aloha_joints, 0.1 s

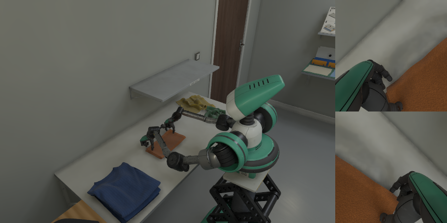R joints 56 7 -30 54 18 -68 17, 676 -127 25, -11 -2 -99, 99 6 -11, 32, tips 15 14 124, 15 79 126, 7 44 74, -10 41 66, -22 39 60. L joints 60 15 -47 58 31 -66 26, 669 123 27, -11 0 -99, -99 7 11, 32, tips 15 -14 124, 15 -79 125, 7 -44 74, -10 -40 66, -22 -39 59. Torso joints 261. Base. Camera -314 1051 1170, 55 -64 -53, -77 -64 -2
[1.049, 0.264, -0.814, 1.013, 0.545, -1.152, 0.450, 0.34, 0.015, -0.014, 0.124, 0.015, -0.079, 0.125, 0.007, -0.044, 0.074, -0.010, -0.040, 0.066, -0.022, -0.039, 0.059, 0.984, 0.125, -0.532, 0.942, 0.320, -1.194, 0.301, 0.33, 0.015, 0.014, 0.124, 0.015, 0.079, 0.126, 0.007, 0.044, 0.074, -0.010, 0.041, 0.066, -0.022, 0.039, 0.060, 0.261, 0.000, 0.000, 0.000]

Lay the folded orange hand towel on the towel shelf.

[1.043, 0.264, -0.816, 1.014, 0.547, -1.146, 0.443, 0.34, 0.015, -0.014, 0.124, 0.015, -0.079, 0.125, 0.007, -0.043, 0.074, -0.010, -0.040, 0.066, -0.021, -0.039, 0.059, 0.982, 0.124, -0.533, 0.935, 0.323, -1.185, 0.292, 0.34, 0.015, 0.015, 0.124, 0.015, 0.079, 0.125, 0.007, 0.044, 0.074, -0.010, 0.041, 0.066, -0.021, 0.039, 0.059, 0.261, 0.000, 0.000, 0.000]
